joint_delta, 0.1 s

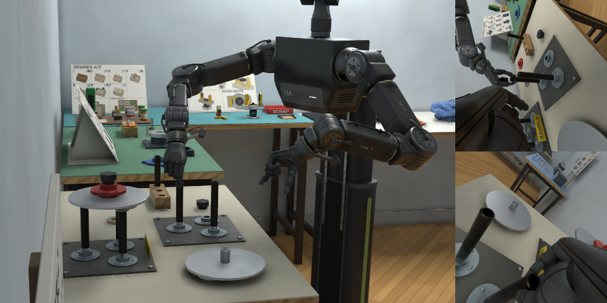R joints 74 28 -95 82 76 -38 2, 570 -27 150, 0 0 -100, 58 82 0, 6, tips 13 26 104, 13 53 105, 6 37 56, -8 34 50, -18 33 45. L joints 3 48 0 111 80 -67 -88, 481 285 201, 57 0 -82, 0 100 0, 61, tips 13 11 103, 13 -89 104, 5 -37 63, -8 -34 56, -18 -33 50. Torso joints 831. Base. Camera 1575 1510 649, -59 -78 -21, -80 60 2

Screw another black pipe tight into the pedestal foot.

R501502497512462497559494t503527488i504472486m500500497r500500499l500501499 L500500500500500500500501t500500500i500500500m500500500r499500500l500500500 B500500500
